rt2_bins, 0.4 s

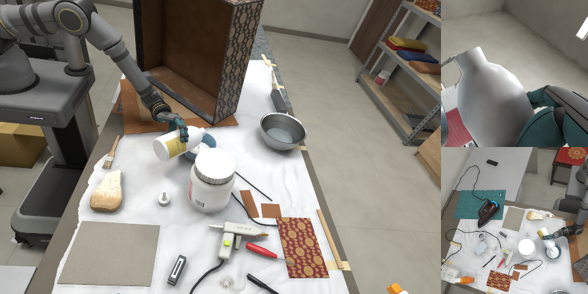R 247 552 106, 82 26 -51, 36 45 82, 65, tips 14 1 105, 18 78 105, 3 79 105. Camera 802 583 651, -71 13 -70, 2 99 16

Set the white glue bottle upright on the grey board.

0 129 128 123 164 162 131 96 128 128 128 128 128 128 128 128 128
